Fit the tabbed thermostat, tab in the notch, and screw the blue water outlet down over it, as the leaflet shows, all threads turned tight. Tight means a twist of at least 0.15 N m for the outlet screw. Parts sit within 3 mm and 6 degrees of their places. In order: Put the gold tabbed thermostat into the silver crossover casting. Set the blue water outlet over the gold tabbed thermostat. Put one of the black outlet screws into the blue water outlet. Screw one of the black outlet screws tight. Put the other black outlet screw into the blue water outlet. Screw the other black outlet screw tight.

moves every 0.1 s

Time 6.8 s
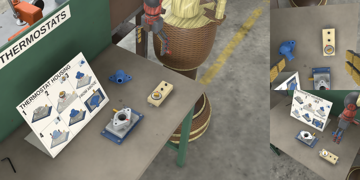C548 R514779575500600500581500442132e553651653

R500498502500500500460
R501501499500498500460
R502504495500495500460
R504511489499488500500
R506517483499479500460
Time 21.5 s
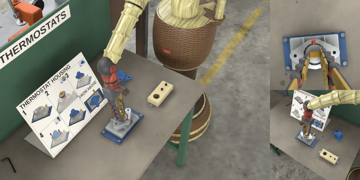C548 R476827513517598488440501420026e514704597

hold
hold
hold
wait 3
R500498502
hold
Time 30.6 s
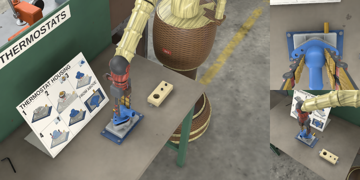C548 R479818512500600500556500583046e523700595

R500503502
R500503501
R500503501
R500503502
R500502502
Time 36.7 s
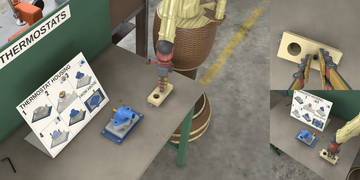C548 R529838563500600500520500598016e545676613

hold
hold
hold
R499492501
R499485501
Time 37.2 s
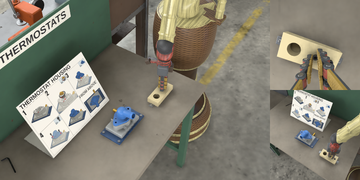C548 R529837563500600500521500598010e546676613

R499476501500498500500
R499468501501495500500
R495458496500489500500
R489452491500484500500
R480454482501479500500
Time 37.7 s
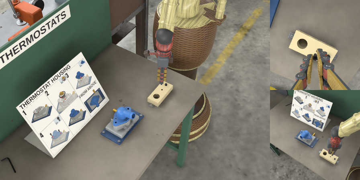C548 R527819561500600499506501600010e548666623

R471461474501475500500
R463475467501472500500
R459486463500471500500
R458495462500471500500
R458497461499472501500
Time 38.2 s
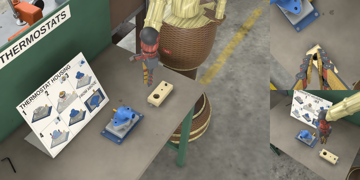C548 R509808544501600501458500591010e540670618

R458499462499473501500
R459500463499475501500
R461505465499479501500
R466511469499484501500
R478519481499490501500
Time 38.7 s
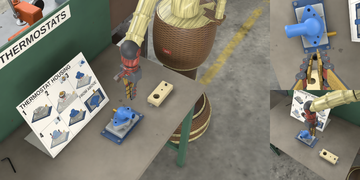C548 R488810524501600501425500566010e529686604

R491522493
R499519501498499501500
R501512502
R501506502
hold
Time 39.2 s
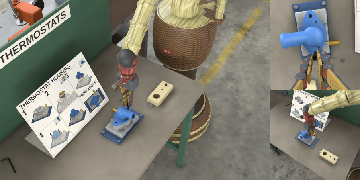C548 R486819522500600500423500563010e527691601

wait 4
R500498502
hold
R500498502
hold
hold
R500500502
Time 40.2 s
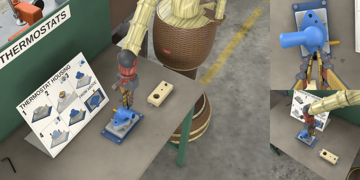C548 R486819522500600500423500563010e527691601

R500503502
R500505502
R499505501
R499505501
R500505502
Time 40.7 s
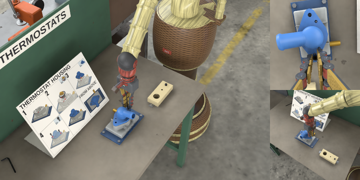C548 R486823522500600500423500563010e526693600

R500505502
R500504501500504500500
R500501501500523499500
R500499502500544499500
R500499502500555500500
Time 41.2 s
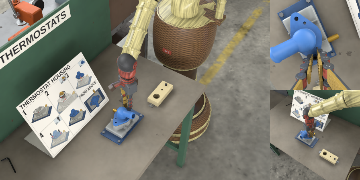C548 R486824522500600500455500590010e526694600

R500499502500557500500
R500499502500558499500
R500499502500558499500
R500499503500557500500
R500499503499557500500
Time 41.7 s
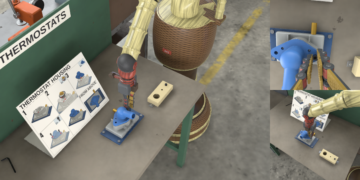C548 R486824522500600500555500584010e526694600

R500499503499558500500
R500499503500558499500
R500499503500557499500
R501499503500557499500
R501499503500558500500
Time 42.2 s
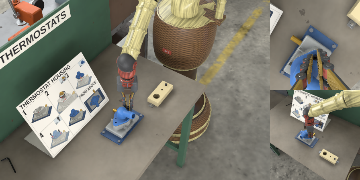C548 R485824522500600500600500495010e526694600

R501499503500558500500
R501499503499557499500
R501499503499553499500
R501499503500535500500
hold
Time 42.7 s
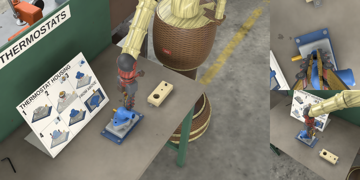C548 R485824522500600500564500423010e526694600

hold
hold
R501499502500500499510
R501499502500500499507
R501499502500497500500
R501499502500490500500
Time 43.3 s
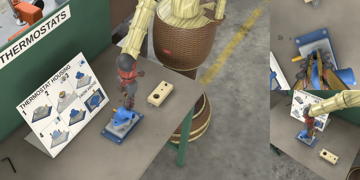C548 R485824522500600500563500423010e526694600

R501499502500472500500
R501499502500454500500
R500497500500445500500
R500497501500443500500
R500498501500443500500
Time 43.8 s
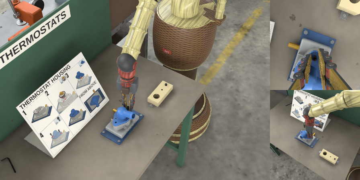C548 R486825522500600500598500479017e526694600

R500498501500443501500
R499498501500443501500
R500498501500443500500
R500498502500444500500
R500498502500444500500
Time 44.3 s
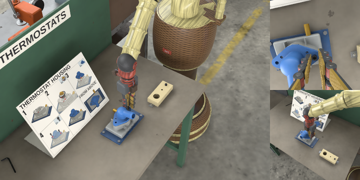C548 R486825522500600500560500580017e526694600

R500498501500443500500
R500498501500443500500
R500498501500444500500
R500498502500444500483
R500498502500443500500
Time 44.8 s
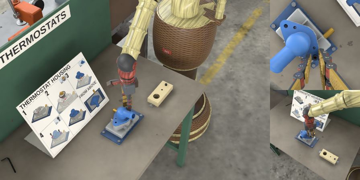C548 R486824522500600500463500593017e526695600

R501498501500447500500
R501498501499469500500
R500499501499496500500
R500499502500525500500
R500499501500545500500
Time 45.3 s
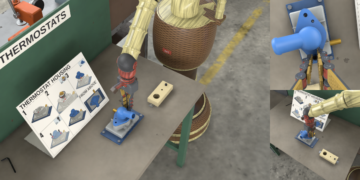C548 R486824522500600500435500576011e526695600

R500499502500555500500
R500499502500557500500
R500499502500557500500
R500499502500557500500
R500499503499556500500
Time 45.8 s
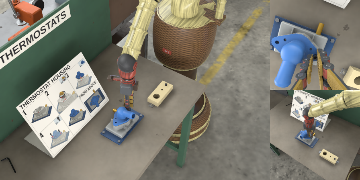C548 R486824522500600500530500595010e526695600

R500499503499556499500
R500499503500557499500
R500499503500557499500
R500499503500557500500
R501499503500557499500
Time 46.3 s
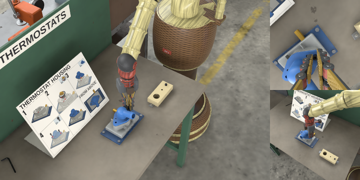C548 R486824522500600499597500524010e526695600

R501499503500556499500
R501499503500556499500
R501499503500557499500
R501499503500553499510
R501499503500534500507
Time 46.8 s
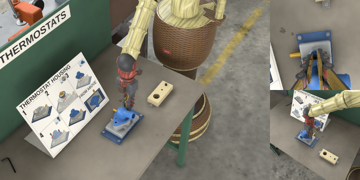C548 R485825522500600500572500431010e526695600

R501499503500514500500
R501499503500500499500
R501499502500490499500
R500498501500471500500
R500498500500454500500
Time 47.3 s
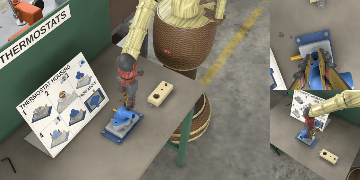C548 R486825523500600500576500435017e526695600

R500498501500445500500
R500498501500444500500
R500498501500443500500
R500498501500443500500
R500498501500443501500
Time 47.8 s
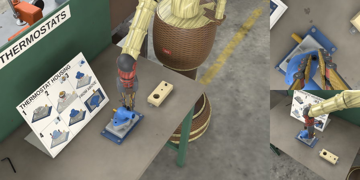C548 R486825522501600500595499530017e526695600

R500498501500444501500
R500498502500444500500
R500498502500443500500
R499498501500443500500
R500497501500444500500
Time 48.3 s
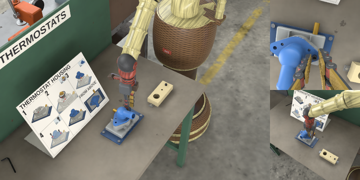C548 R486825522500600500533500594017e526695600

R500498501500444500500
R500498502500443500483
R500498501500443500500
R501498501500447500500
R501498501500466500500
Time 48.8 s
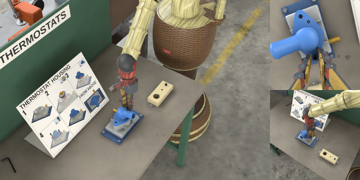C548 R486825522500600500437500578016e526695600

hold
hold
hold
hold
hold
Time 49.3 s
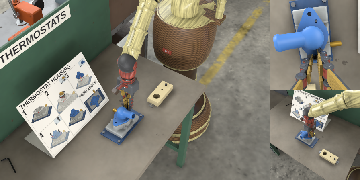C548 R486825522500600500423500564010e526695600

R500498502499523500500
R500498502499546500500
R500498502500557499500
R500498502500557499500
R500498502500557500500
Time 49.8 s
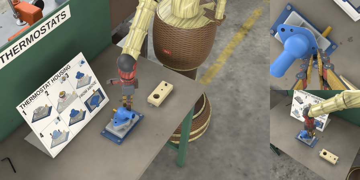C548 R486825522500600500495500600010e526695600

R500498502500557500500
R500498503500558499500
R500498503499558499500
R500498503500558500500
R500499503500557500500
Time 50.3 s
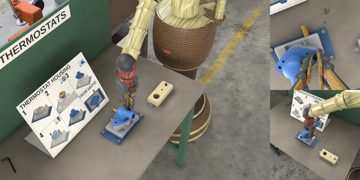C548 R486825522500600500584500554010e526695601

R500499503500557499500
R501499503500558499500
R501499503500558499500
R501499503500557500500
R501499503500557499500
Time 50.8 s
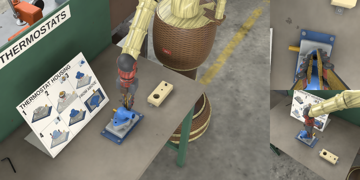C548 R485825522500600500589500455010e526695601

R501499503500554499510
R501499503500535499507
R501499503500514500500
R501499502500500500500
R501499502500490500500
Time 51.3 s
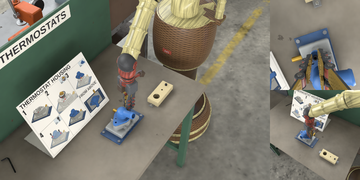C548 R486825522500600500565500424016e526695601

R501499502500471500500
R500498501500454500500
R500498501500445500500
R500498501501444500500
R500498501501444500500
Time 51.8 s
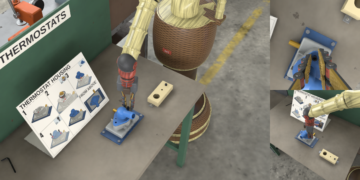C548 R486825522500600500600500500017e526695600

R500498501500443500500
R500498502500443500500
R500498502500443500500
R500498501500443500500
R500498501500444500500
